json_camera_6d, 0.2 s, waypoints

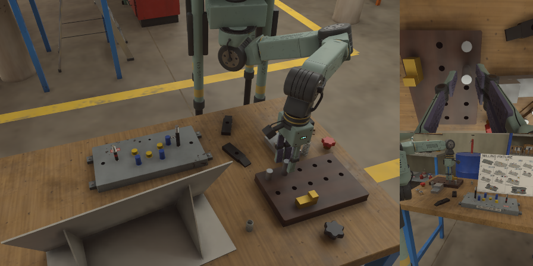R 240 77 907, 2 76 65, -32 -61 73, 33. Base. Camera 731, -2 -76 -65
{"arm": {"position": [0.240, 0.077, 0.907], "rotation": [-0.949, 0.220, -0.227, -0.315, -0.608, 0.729], "gripper": 0.033}, "base": [0.000, 0.000, 0.000]}

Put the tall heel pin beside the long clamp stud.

{"arm": {"position": [0.239, 0.077, 0.907], "rotation": [-0.952, 0.216, -0.216, -0.304, -0.609, 0.733], "gripper": 0.007}, "base": [0.000, 0.000, 0.000]}
